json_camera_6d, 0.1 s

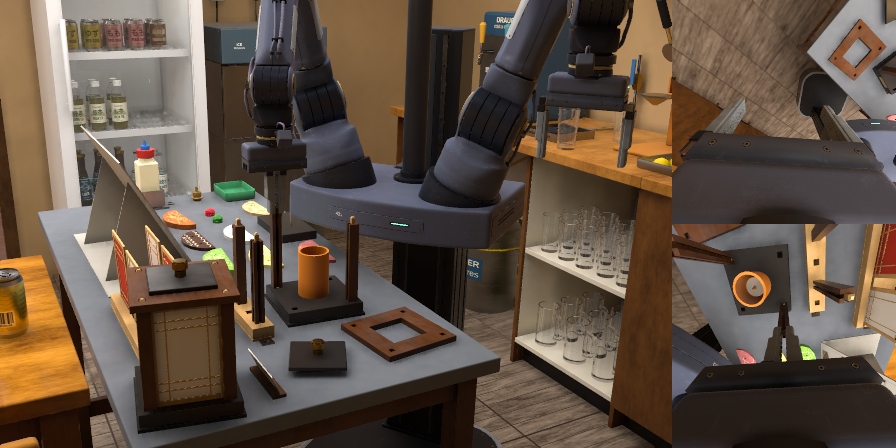R -113 -33 1389, 0 95 30, -93 11 -36, 6. L 377 -107 1146, -1 95 31, -88 -15 46, 110. Base. Camera 584, 1 -95 -31
{"right": {"position": [-0.113, -0.033, 1.389], "rotation": [0.375, 0.284, -0.883, -0.927, 0.111, -0.358], "gripper": 0.006}, "left": {"position": [0.377, -0.107, 1.146], "rotation": [-0.481, 0.268, -0.835, -0.877, -0.155, 0.456], "gripper": 0.110}, "base": [0.000, 0.000, 0.000]}

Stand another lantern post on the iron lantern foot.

{"right": {"position": [-0.113, -0.034, 1.388], "rotation": [0.375, 0.285, -0.882, -0.927, 0.112, -0.357], "gripper": 0.026}, "left": {"position": [0.377, -0.108, 1.146], "rotation": [-0.481, 0.266, -0.835, -0.877, -0.154, 0.456], "gripper": 0.110}, "base": [0.000, 0.000, 0.000]}
